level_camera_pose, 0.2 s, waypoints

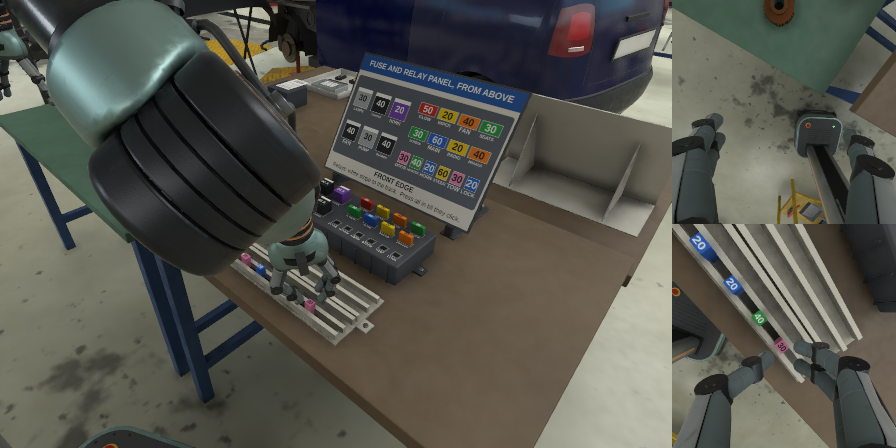R -40 520 513, 12 98 13, 96 -15 24, 21, tips 0 -20 145, 12 19 147, -12 18 146. L -728 358 994, 0 100 0, 96 0 -29, 126, tips 0 75 145, 12 -74 147, -12 -74 147. Base. Camera 1442, 1 59 81, 100 -1 0
R490630378512598513596485524021t500500500i500500500m500500500 L318589498500600500596500471126t500500500i500500500m500500500 B500500500

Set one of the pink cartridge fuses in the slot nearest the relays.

R490635378512598513596485524021t500501500 L318589499
